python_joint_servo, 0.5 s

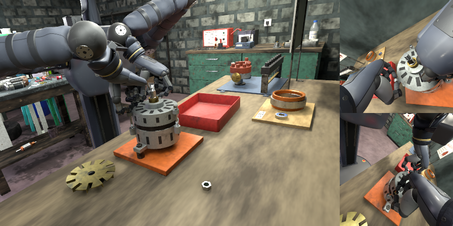R joints 96 39 -91 88 129 -79 -69, 497 -112 142, 0 0 -100, -43 90 0, 5, tips 17 33 105, 18 61 109, 6 45 63, -10 41 57, -22 41 51. L joints 121 7 -110 109 88 -92 135, 460 11 143, 0 0 -100, -78 -62 0, 5, tips 17 -32 106, 18 -60 108, 7 -45 63, -10 -42 56, -22 -41 51. Torso joints 609. Camera 1002 -343 345, -75 55 -37, 61 78 -9
right.servo_j([1.675, 0.684, -1.580, 1.536, 2.243, -1.380, -1.200])
right.gripper.move(0.005)
right.move_thumb(0.017, 0.033, 0.105)
right.move_index(0.018, 0.061, 0.109)
right.move_middle(0.006, 0.045, 0.063)
right.move_ring(-0.010, 0.041, 0.057)
right.move_little(-0.022, 0.041, 0.051)
left.servo_j([2.106, 0.126, -1.924, 1.910, 1.537, -1.612, 2.355])
left.gripper.move(0.005)
left.move_thumb(0.017, -0.032, 0.106)
left.move_index(0.018, -0.060, 0.108)
left.move_middle(0.007, -0.045, 0.063)
left.move_ring(-0.010, -0.042, 0.056)
left.move_little(-0.022, -0.041, 0.051)
torso.move(0.609)

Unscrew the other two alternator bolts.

right.servo_j([1.894, 0.885, -1.821, 1.952, 1.774, -0.850, -0.022])
right.move_thumb(0.017, 0.033, 0.106)
right.move_index(0.018, 0.062, 0.108)
right.move_middle(0.006, 0.044, 0.070)
right.move_ring(-0.010, 0.039, 0.061)
right.move_little(-0.022, 0.041, 0.055)
left.servo_j([2.078, 0.441, -1.922, 2.132, 1.222, -1.140, 1.546])
left.move_thumb(0.017, -0.033, 0.107)
left.move_index(0.018, -0.061, 0.108)
left.move_middle(0.006, -0.043, 0.072)
left.move_ring(-0.010, -0.041, 0.062)
left.move_little(-0.021, -0.040, 0.056)
